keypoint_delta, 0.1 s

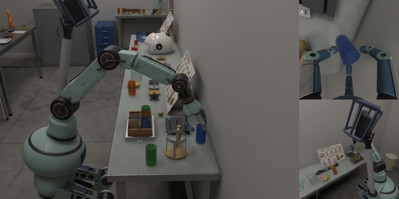R 240 788 1272, 41 91 -8, 89 -42 -16, 62, tips 0 -40 146, 34 19 146, -34 19 146. Base. Camera 878, -1 45 89, 100 1 0

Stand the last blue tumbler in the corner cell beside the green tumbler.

R500505500504498499496502500t500500500i500500500m500500500
